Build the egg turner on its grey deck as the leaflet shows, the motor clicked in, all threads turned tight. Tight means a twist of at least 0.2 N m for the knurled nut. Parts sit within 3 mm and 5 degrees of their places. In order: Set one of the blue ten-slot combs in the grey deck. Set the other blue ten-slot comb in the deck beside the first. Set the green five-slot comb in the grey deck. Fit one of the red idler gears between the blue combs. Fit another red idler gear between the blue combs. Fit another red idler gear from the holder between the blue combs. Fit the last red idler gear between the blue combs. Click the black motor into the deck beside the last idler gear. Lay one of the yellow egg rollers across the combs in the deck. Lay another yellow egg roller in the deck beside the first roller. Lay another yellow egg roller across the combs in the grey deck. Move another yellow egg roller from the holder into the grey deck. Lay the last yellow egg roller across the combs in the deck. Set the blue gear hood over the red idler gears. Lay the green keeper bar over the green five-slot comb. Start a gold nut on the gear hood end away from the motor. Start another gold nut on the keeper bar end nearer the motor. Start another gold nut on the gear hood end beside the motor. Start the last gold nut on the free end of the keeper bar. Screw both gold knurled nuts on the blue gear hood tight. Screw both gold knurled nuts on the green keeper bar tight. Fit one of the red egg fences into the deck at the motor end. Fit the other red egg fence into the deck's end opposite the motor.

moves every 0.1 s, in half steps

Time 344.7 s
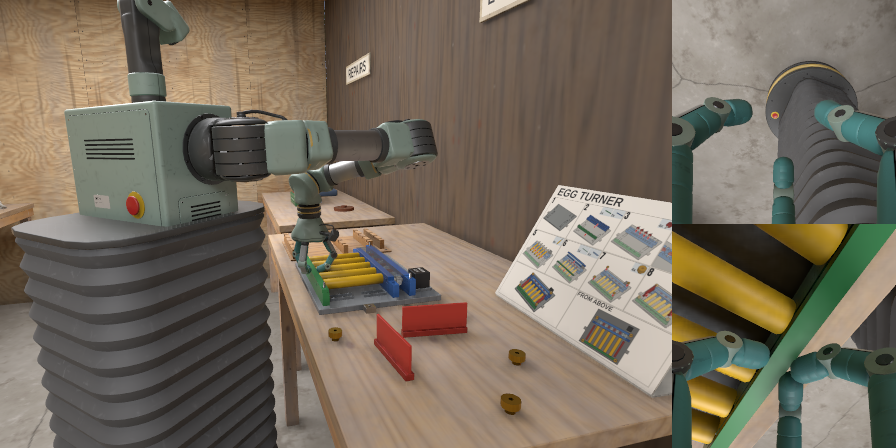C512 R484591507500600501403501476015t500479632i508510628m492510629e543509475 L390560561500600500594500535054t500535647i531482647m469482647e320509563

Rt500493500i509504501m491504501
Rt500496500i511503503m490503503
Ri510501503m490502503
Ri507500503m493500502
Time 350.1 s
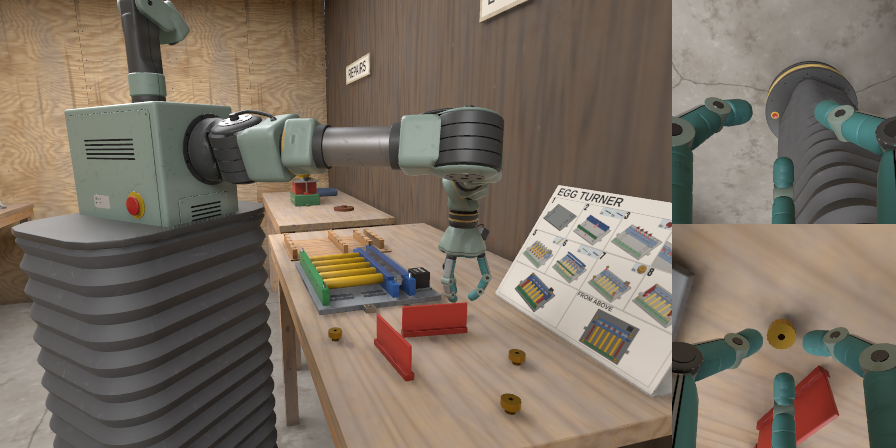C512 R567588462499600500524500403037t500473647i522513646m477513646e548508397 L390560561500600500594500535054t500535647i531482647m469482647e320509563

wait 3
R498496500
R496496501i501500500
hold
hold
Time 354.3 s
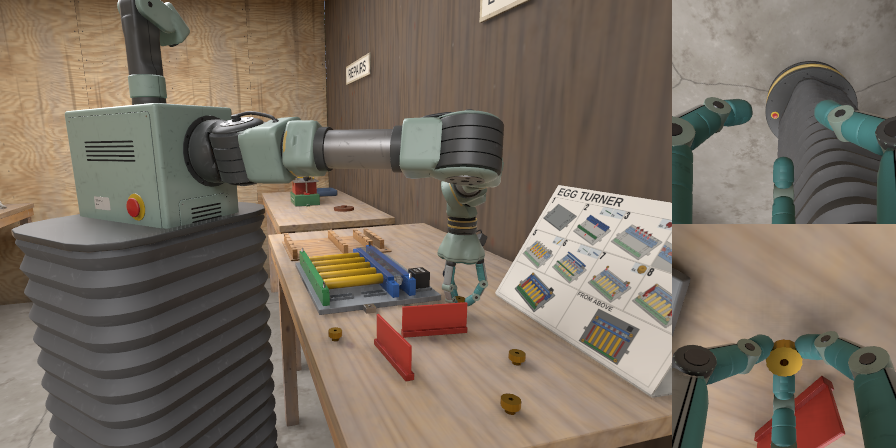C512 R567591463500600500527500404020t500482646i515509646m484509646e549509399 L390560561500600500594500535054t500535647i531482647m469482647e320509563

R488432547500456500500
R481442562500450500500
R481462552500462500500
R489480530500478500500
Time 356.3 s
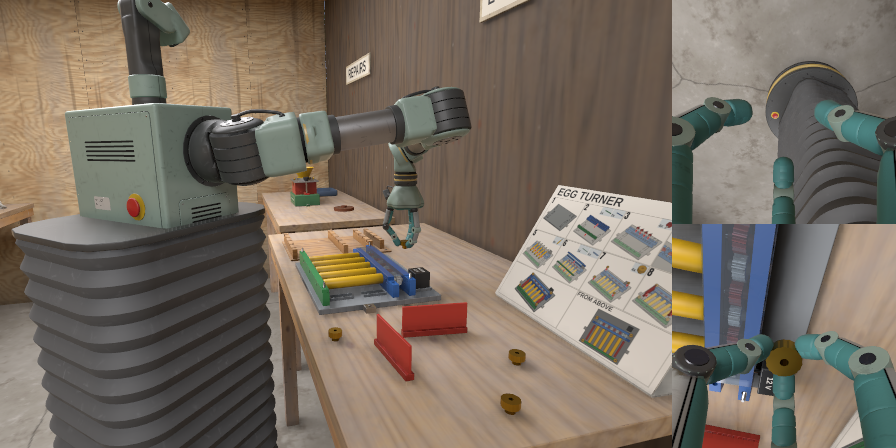C512 R545573519500600499600500498020t500482646i515509646m484509646e551496452 L390560561500600500594500535054t500535647i531482647m469482647e320509563

R443486622502424500500
R443490622502424500500
R445492622502424500500
R445496622502424500500
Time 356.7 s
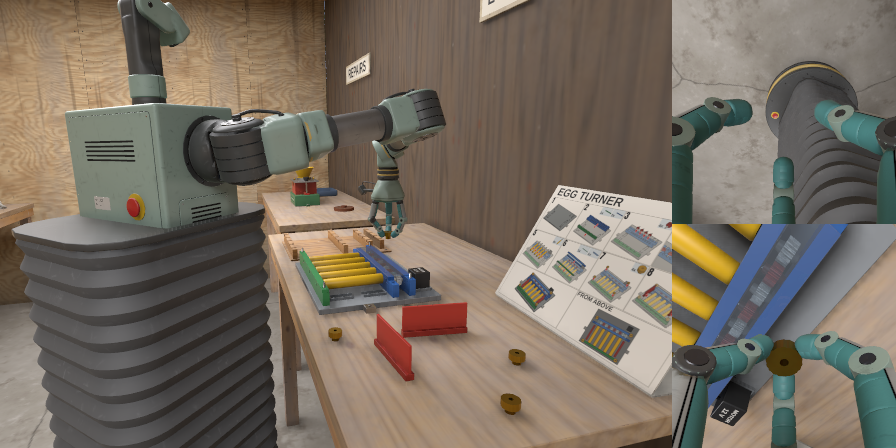C512 R536571539500600500592500539020t500482646i515509646m484509646e544495472 L390560561500600500594500535054t500535647i531482647m469482647e320509563

R444504620502426500500
R447516613502430500500
R457534591502446500500
R471546562500464500500
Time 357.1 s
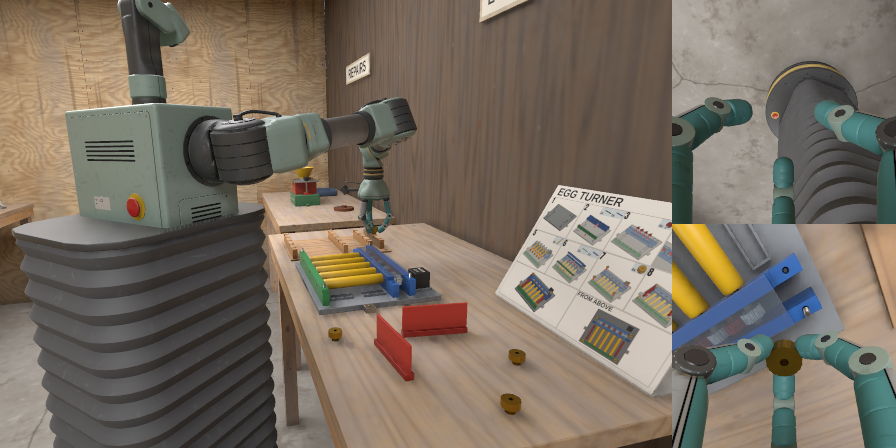C512 R528573558500600500570500571020t500482646i515509646m484509646e532498490 L390560562500600500594500535054t500535647i531482647m469482647e320509563

R486538533
hold
hold
R499500496502500500500
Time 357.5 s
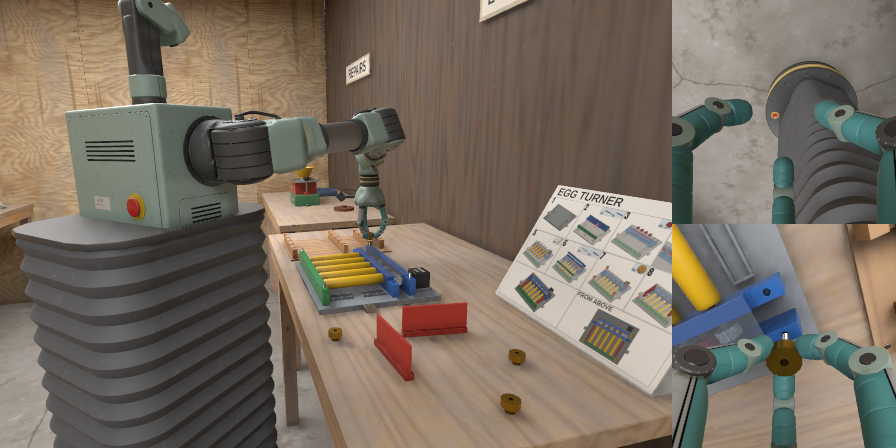C512 R526578563500600500564500577020t500482646i515509646m484509646e528502495 L390560562500600500594500535054t500535647i531482647m469482647e320509563

hold
hold
R500498498
Rm518488489
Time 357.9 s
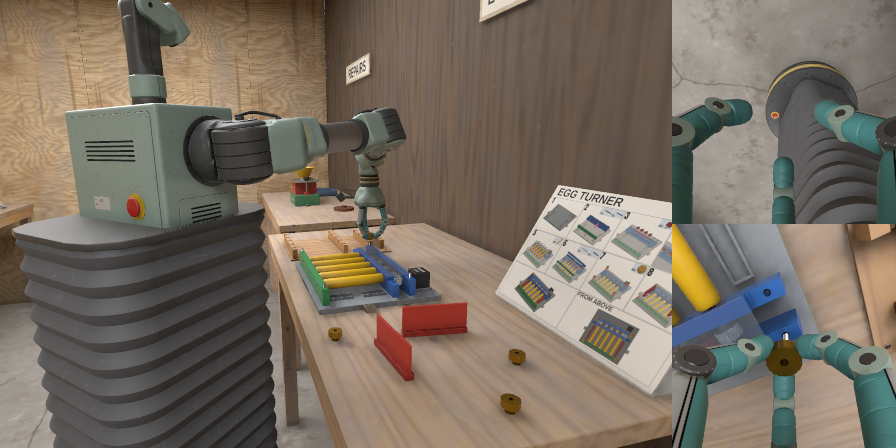C512 R526579563500600500564500577020t500482646i515509646m484509646e529502494 L390560562500600500594500535054t500535647i531482647m469482647e320509563

hold
R500498500
R499500504
hold
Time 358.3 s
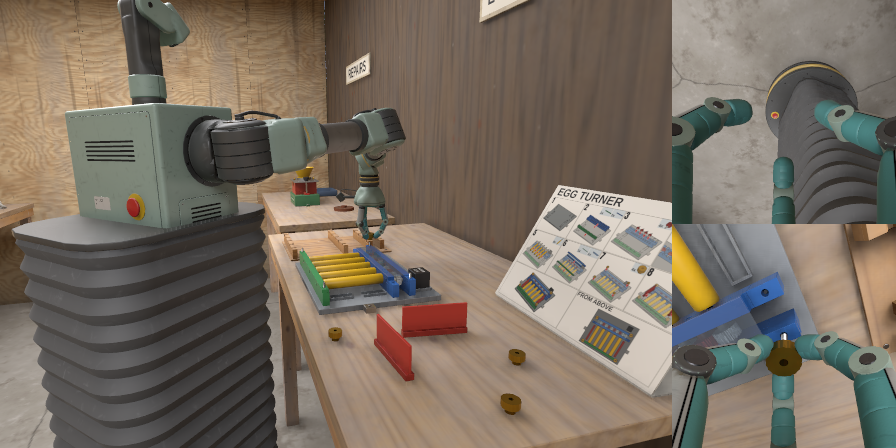C512 R526579563500600500564500576020t500482646i515509646m483509646e528502495 L390560562500600500594500535054t500535647i531482647m469482647e320509563

R498502500
R500504498
R502506498
R502508498
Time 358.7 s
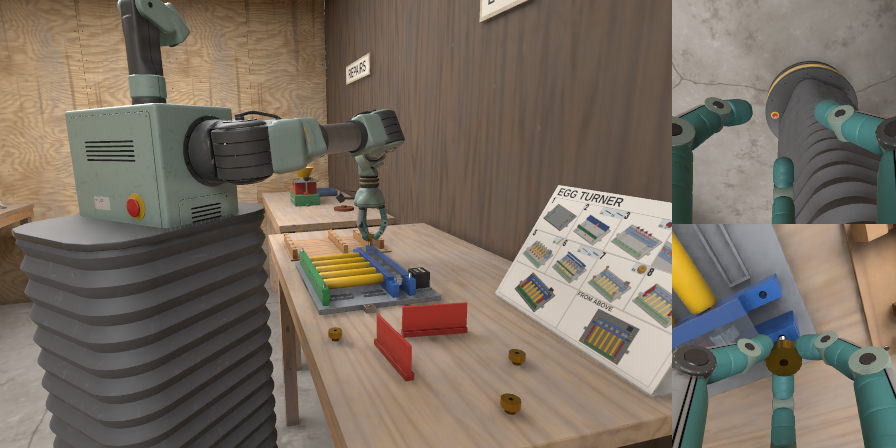C512 R526580564500600500564500576020t500482646i515509646m483509646e528503495 L390560562500600500594500535054t500535647i531482647m469482647e320509563

R500510498
R500512498
R499512496
R500510498
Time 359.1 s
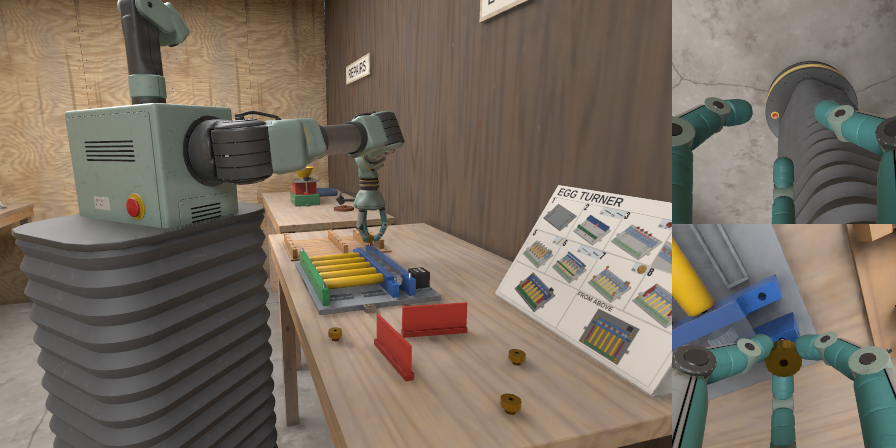C512 R526581563500600500564500576020t500482646i515509646m483508646e528504495 L390560561500600500594500535054t500535647i531482647m469482647e320509563

R500512498
hold
hold
hold
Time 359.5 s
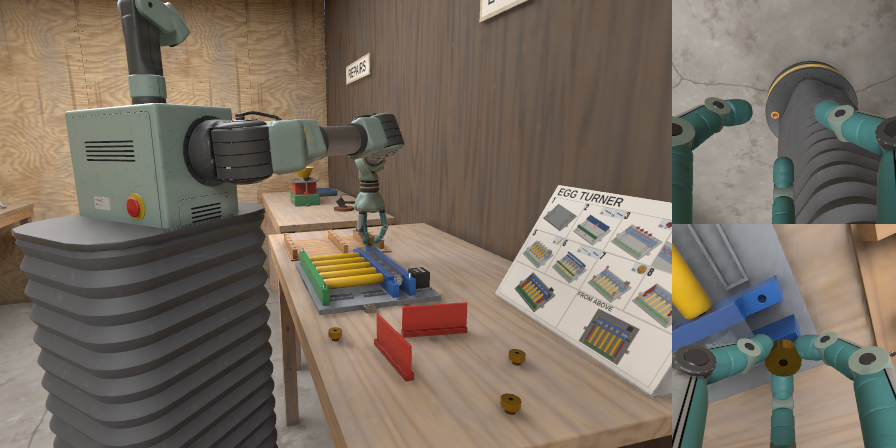C512 R526583563500600500564500576020t500482646i515509646m483508646e528505495 L390560561500600500594500535054t500535647i531482647m469482647e320509563

R500498498500548500500t500516492i482489489m520490489
R500498498500598500500
R500498498500640500500
R500498500500654500500
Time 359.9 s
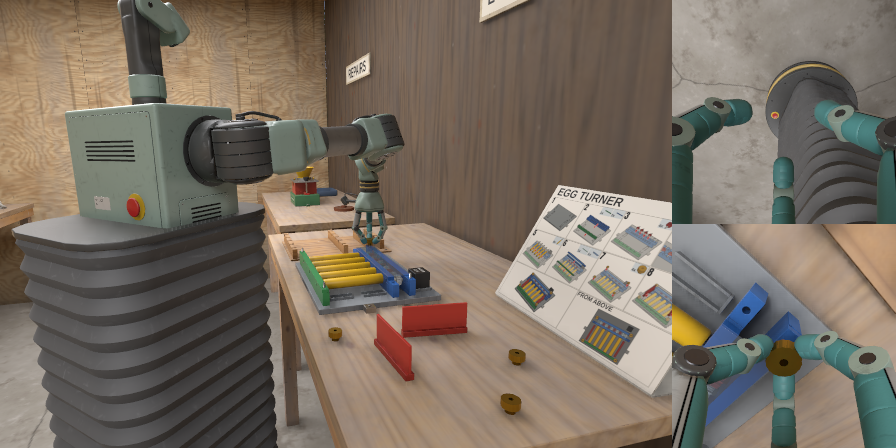C512 R526583563500600500594500535020t500482646i515509646m484509646e528505495 L390560561500600500594500535054t500535647i531482647m469482647e320509563

R500498500500658500500
R500498498500658500500
R500498498500660500500
R500498498500660500500
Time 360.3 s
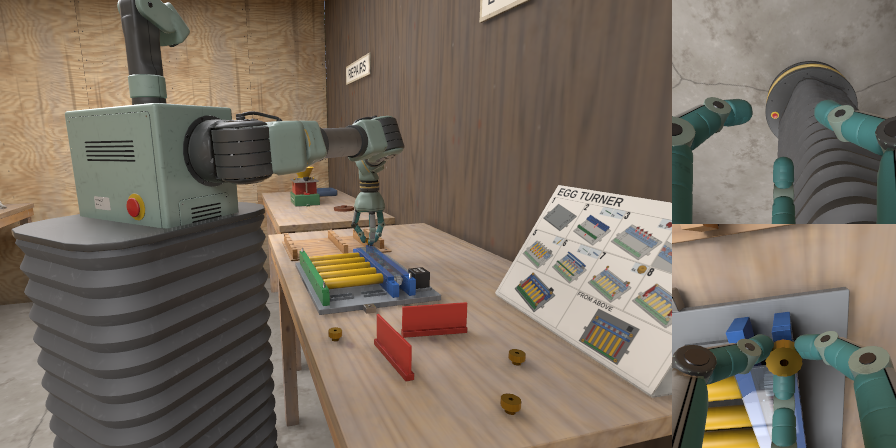C512 R526583563500600500587500450020t500482646i515509646m484510646e528506495 L390560561500600500594500535054t500535647i531482647m469482647e320509563

R498498498500660500500
R498498498500660500500
R498498498500660500500m518487489
R500498498500660500500
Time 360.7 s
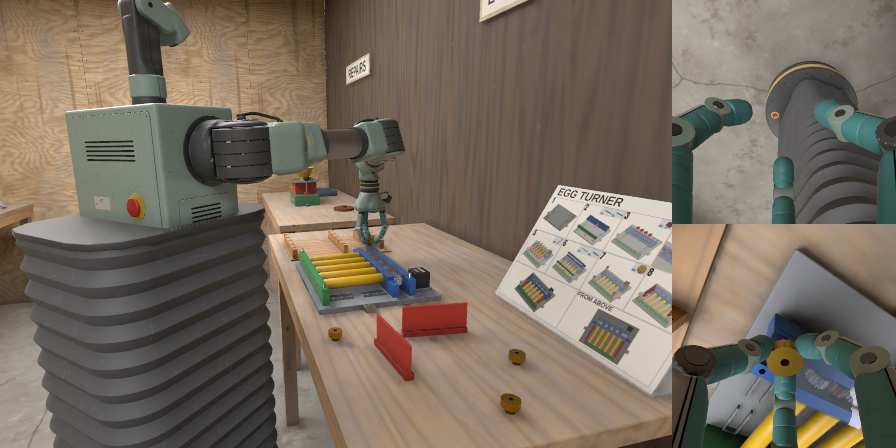C512 R526583563500600500516500401020t500483646i516509646m484510646e528508495 L390560561500600500594500535054t500535647i531482647m469482647e320509563

R498498498500658500500
R498498498500658500500
R498498498500658500500
R498498498500660500500
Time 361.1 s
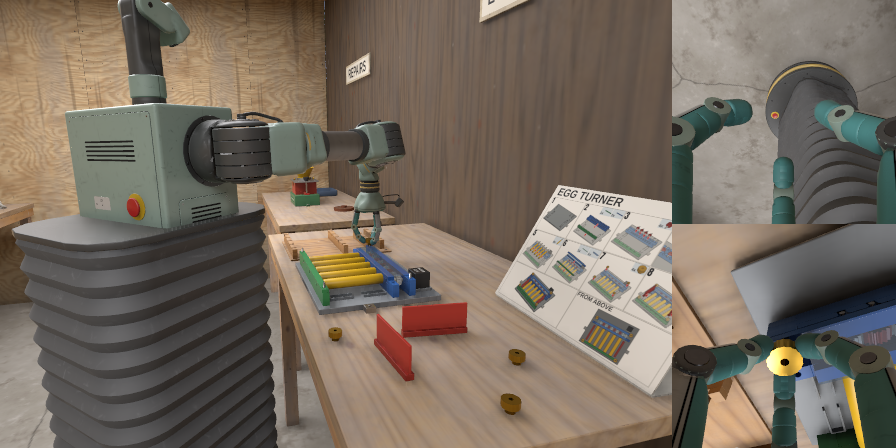C512 R526583563500600500434500425020t500483646i516509646m484509646e529509494 L390560561500600500594500535054t500535647i531482647m469482647e320509563

R498498498500660500500
R498498498500660500500
R498498498500660500500
R498498498500660500500
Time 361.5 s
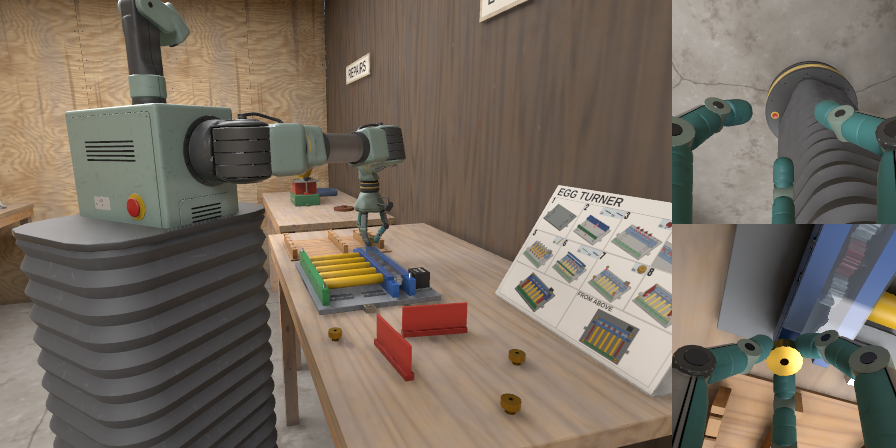C512 R526583563500600500400500493020t500482646i516509646m484509646e529511494 L390560561500600500594500535054t500535647i531482647m469482647e320509563

R498498500500660500500
R498498500500658500500i480490489e496524503
R498498500500658500500
R498498500500660500500
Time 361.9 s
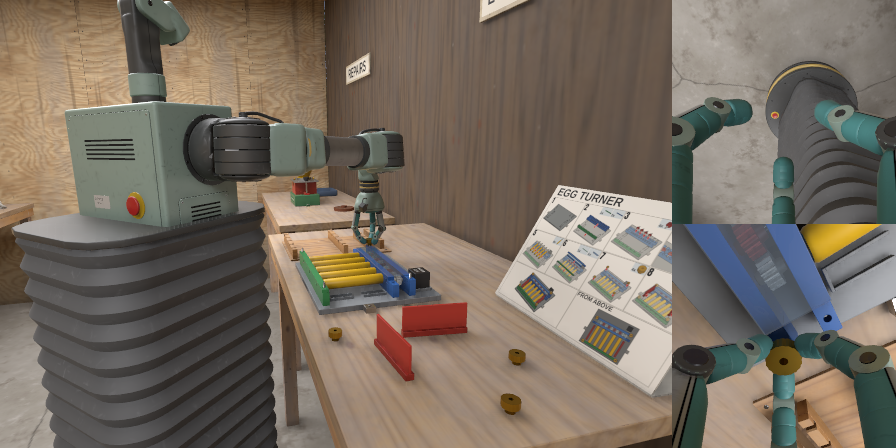C512 R526583563500600500440500580020t500482646i516508646m484509646e529514494 L390559561500600500594500535054t500535647i531482647m469482647e320508563

R498498498502660500500
R498498498502652500500
R498498498502610500500
R500498500500562500500
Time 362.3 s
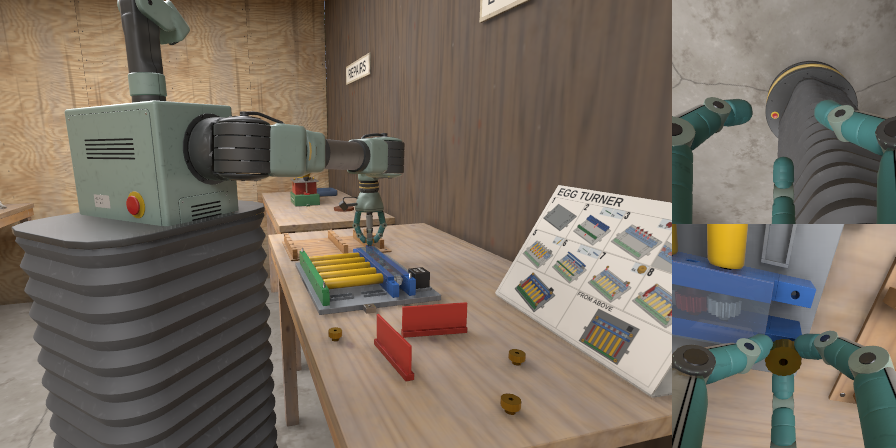C512 R526583563500600500512500599020t500482646i516509646m484508646e529517493 L390560561500600500594500535054t500535647i531482647m469482647e320508563

hold
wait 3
Rt500508496i490495495m509494495
Rt500499500i499500500m501500500
Rt500499500i501501500m499501500
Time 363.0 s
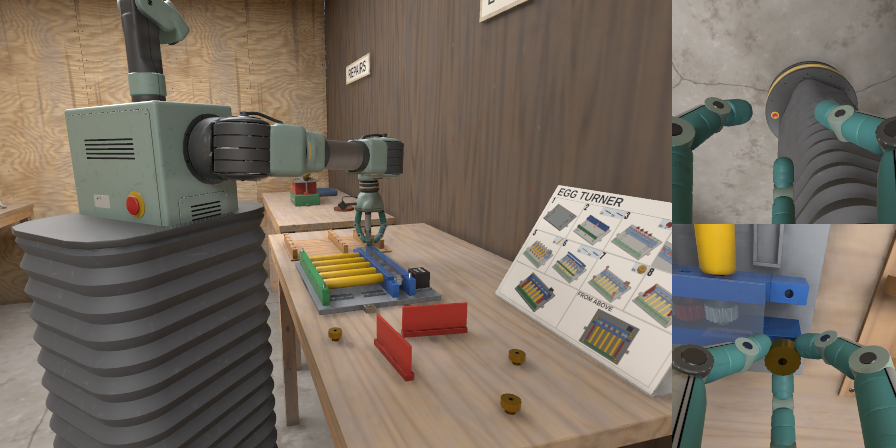C512 R526583564500600500517500598023t500479647i517509646m483509646e529517494 L390560562500600500594500535054t500535647i531482647m469482647e320508563

Rt500498500i502502500m498501500
Rt500497500i503502500m497502500
Rt500496500i504503500m496503500
Rt500496500
Rt500498500i503502500
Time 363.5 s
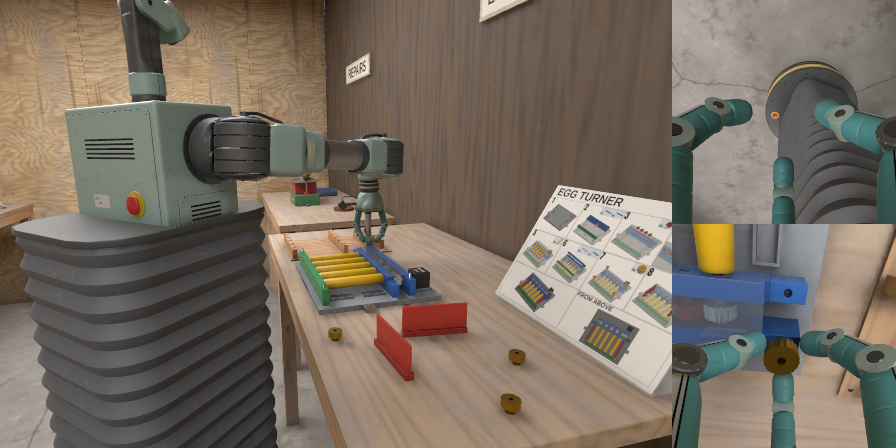C512 R526583564500600500517500599032t500475647i520512646m479511646e529517494 L390560562500600500594500535054t500535647i531482647m469482647e320508563

R499498496
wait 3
Rm500501500
hold
R501498496
hold
hold
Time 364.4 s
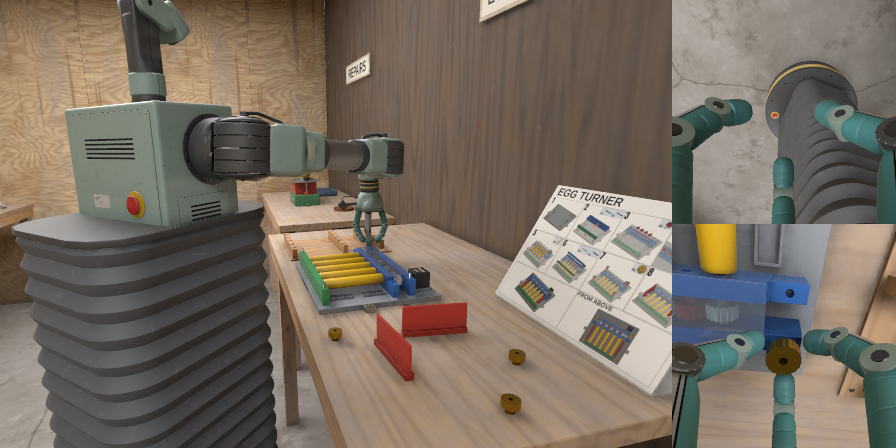C512 R526583563500600500517500599035t500475647i522513646m478513646e529517493 L390560562500600500594500535054t500535647i531482647m469482647e320508563

hold
R500480498t500497500i502501500m498501500
R501462496500496500500
R511446482500476500500t500498500m498501500
R522446462500450500500
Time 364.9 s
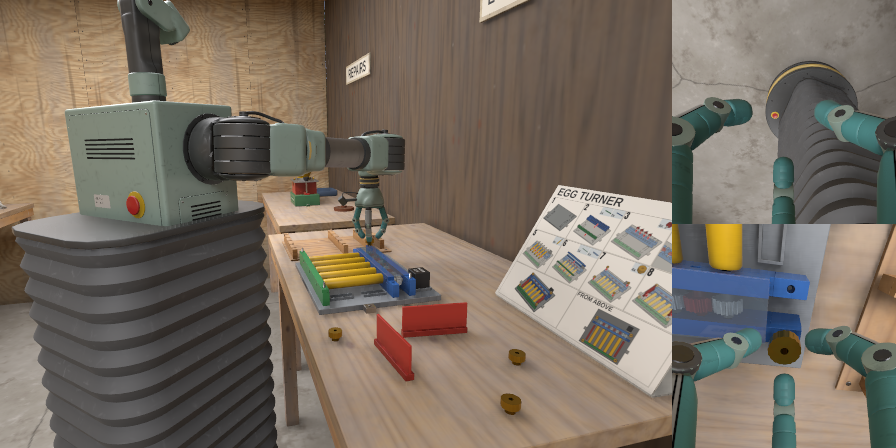C512 R527579563500600500514500599039t500472647i523513646m477514646e530514493 L390560562500600500594500535054t500535647i531482647m469482647e320508563

R534458441500422502500
R542476427500400502500
R547490422500388502500
R549496420500384500500
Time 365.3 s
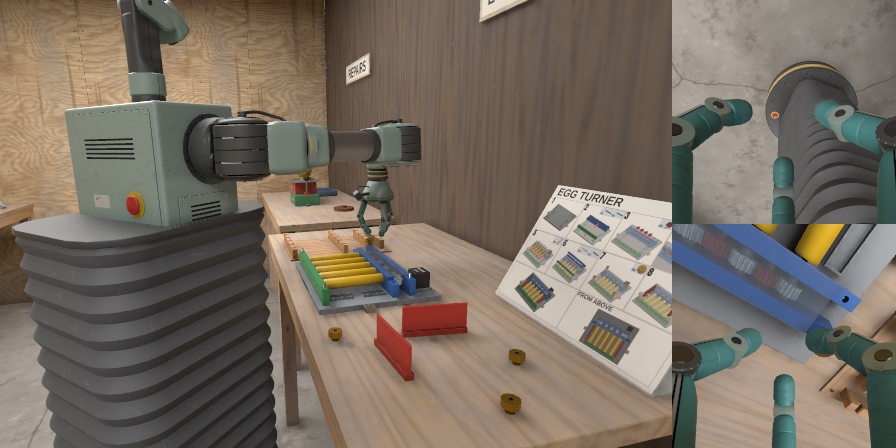C512 R533573553500600500466500594039t500472647i524514646m476514646e538509483 L390560561500600500594500535054t500535647i531482647m469482647e320508563

R549498420500382500500
R545498423500388500500
R532498443500418500500
R518498466500452500500
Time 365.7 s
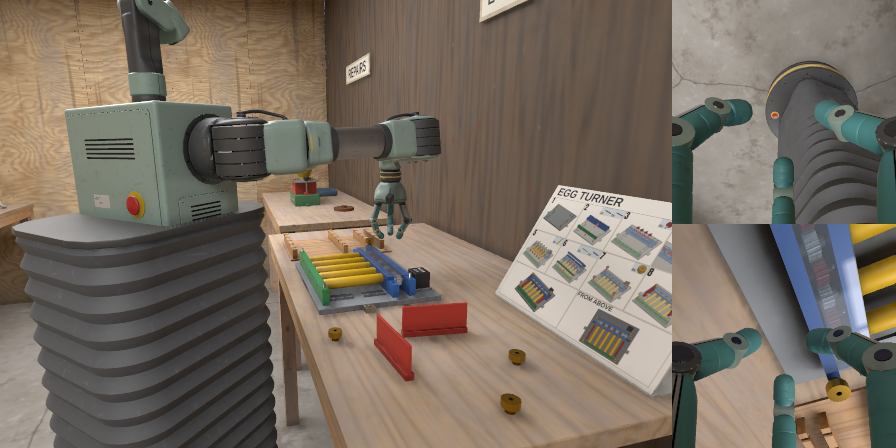C512 R540573541500600500418500557039t500472647i524514646m476514646e545506471 L390560561500600500594500535054t500535647i531482647m469482647e320508563

hold
hold
hold
hold
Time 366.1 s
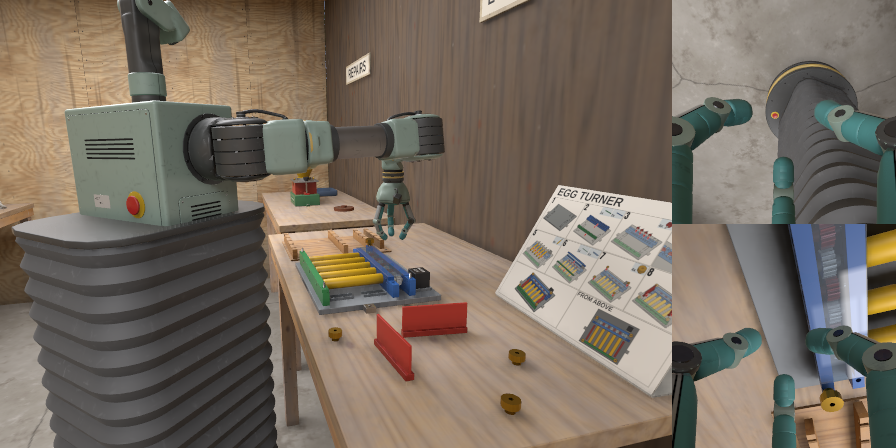C512 R541573540500600500413500550039t500472647i524514646m476514646e546506470 L390560562500600500594500535054t500535647i531482647m469482647e320508563

B500500497
B500499490
B499497478
B498496466
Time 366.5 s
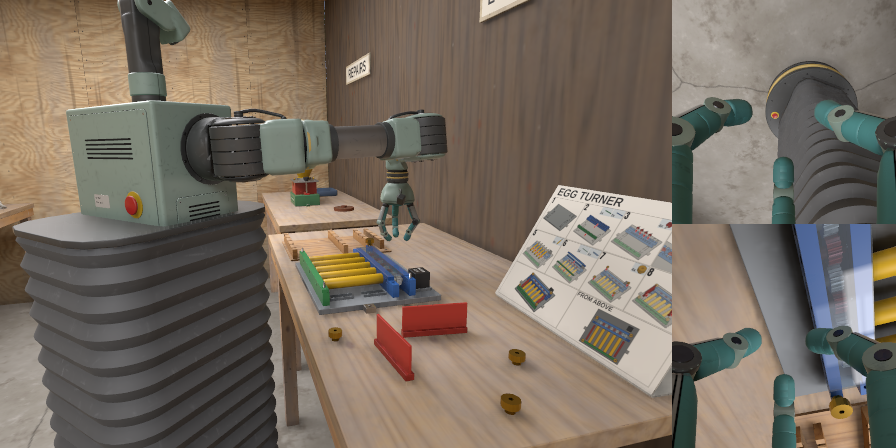C512 R545573534500600500416500554039t500472647i524514646m476514646e547506465 L395560562500600500595500531054t500535647i531482647m469482647e324508565

R501500496 B498495455
B497494446
B497492437
B496492430
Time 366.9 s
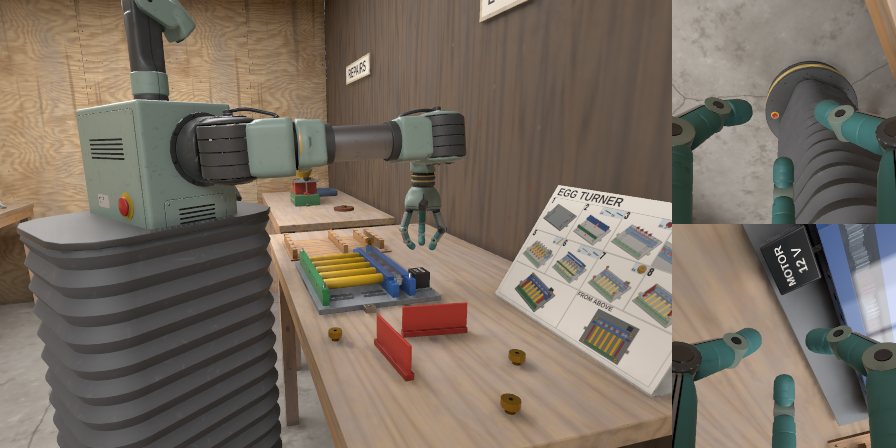C512 R558573508500600500425500567039t500472647i524514646m476514646e549506443 L415560561500600500599500515054t500535647i531482647m469482647e344508575

B496491424
B496491421
B496491419
B496491418
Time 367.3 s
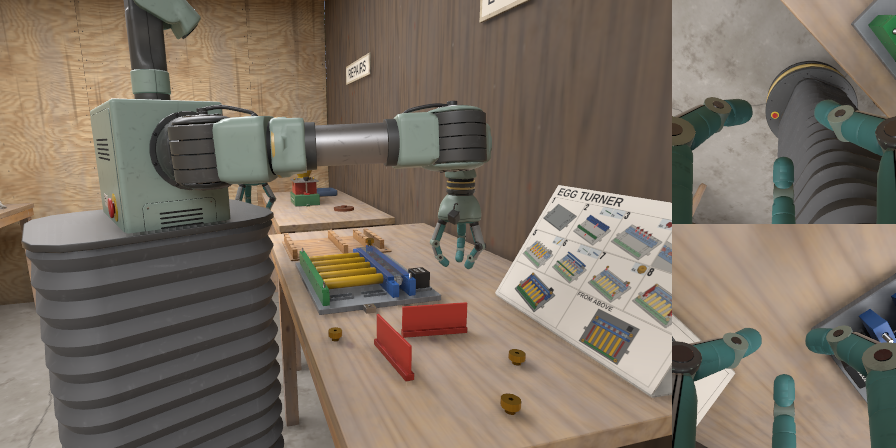C512 R570573469500600500443500582039t500472647i524514646m476514646e546506408 L443560553500600500600500492054t500535647i531482647m469482647e376508584

B496491419
B496491423
B496491429
B497492436
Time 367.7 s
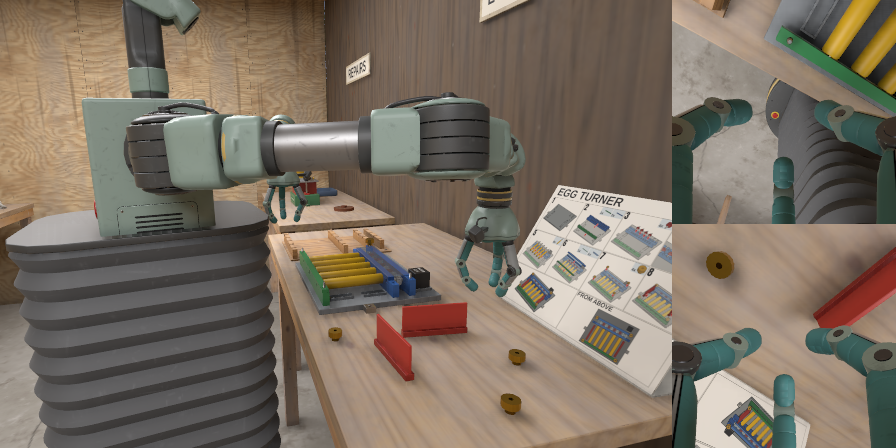C512 R573573431500600501462500592039t500472647i524514646m476514646e536506376 L466560540500600500595500470054t500535647i531482647m469482647e409508585

B497494444
B498495453
B498496463
B499497475
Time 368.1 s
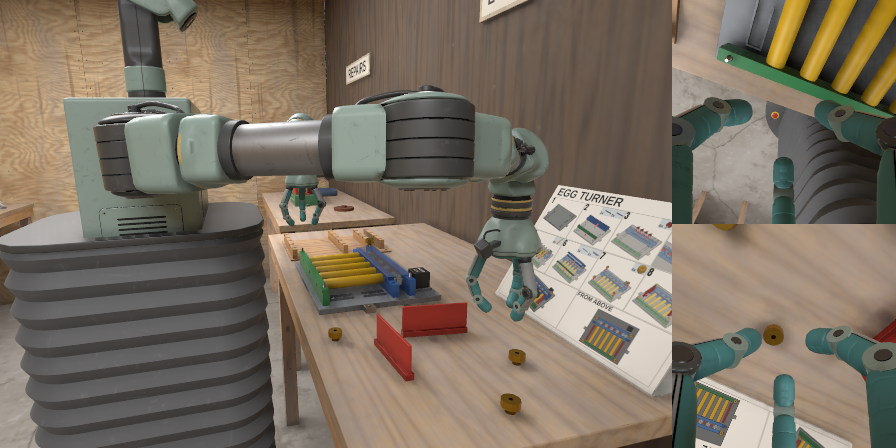C512 R570573409500600501474499597039t500472647i524514646m476514646e525506357 L479560531500600500591500458054t500535647i531482647m469482647e430508582

B499498487
hold
hold
R497498496500494500500
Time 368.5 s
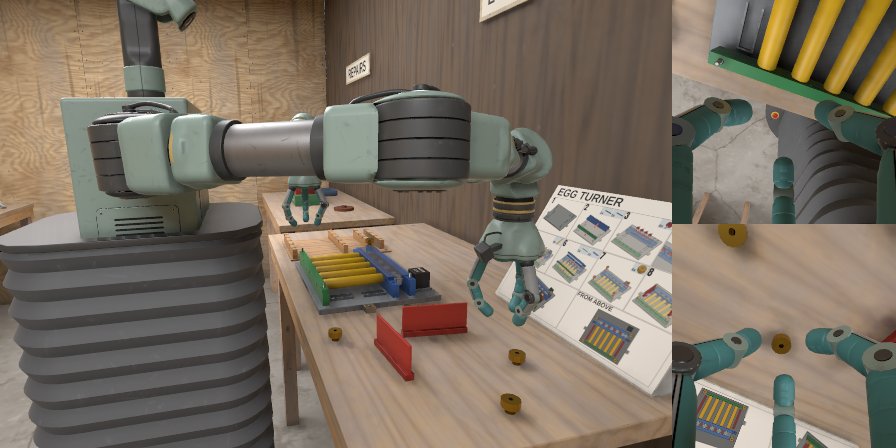C512 R570573406500600500475500597039t500472647i524514646m476514646e523506354 L480560530500600500590500457054t500535647i531482647m469482647e433508581

R491498473500462500500
R486498446500426500500
R480498422500396500500
R478498414500382500500
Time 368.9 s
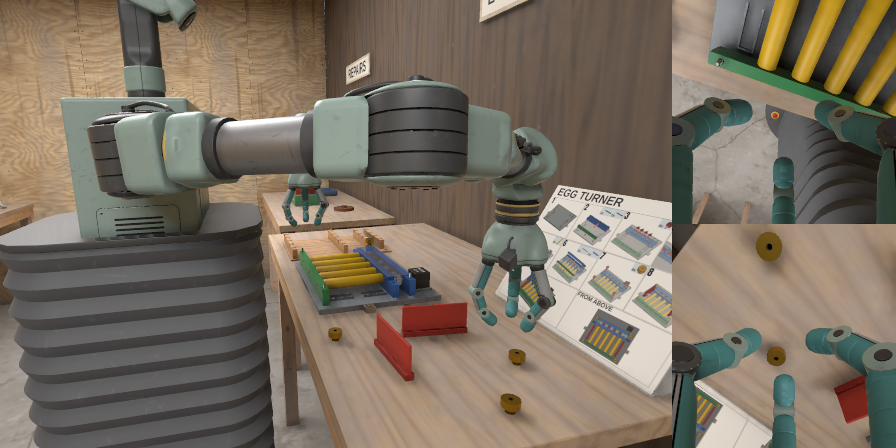C512 R568573398500600500440500580039t500472647i524514646m476514646e521505348 L480560530500600500590500457054t500535647i531482647m469482647e433508581

R476504413500376500500
R479512416500374500500
R481534428500374500500
R484554444500376500500
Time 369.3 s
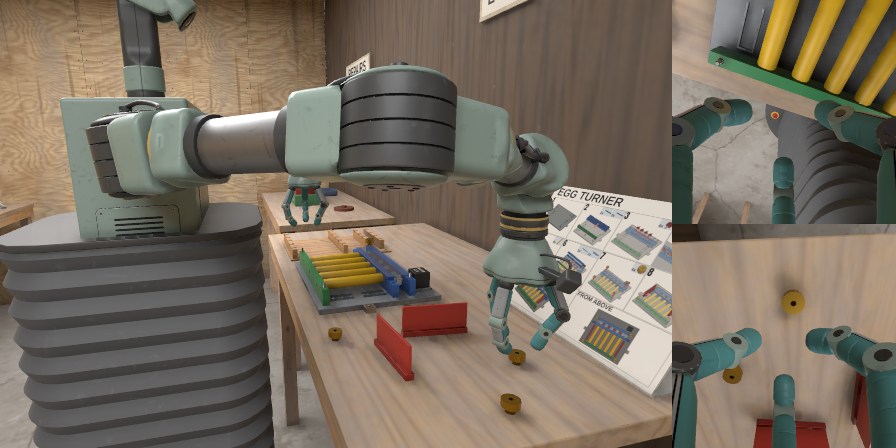C512 R565576385500600500403500522039t500472647i524514646m476514646e516503338 L480560530500600500590500457054t500535647i531482647m469482647e433508581

R488570466500392500500
R493574483500412500500
R497556492500444500500
hold
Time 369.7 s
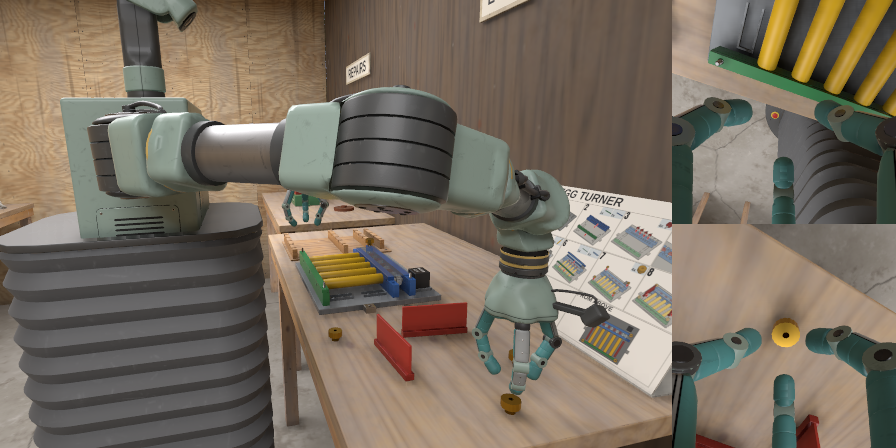C512 R564587382499600500403499476039t500472647i524514646m476514646e515508336 L480560530500600500590500457054t500535647i531482647m469482647e433508581

hold
hold
hold
R496512501
R494526499500502498500
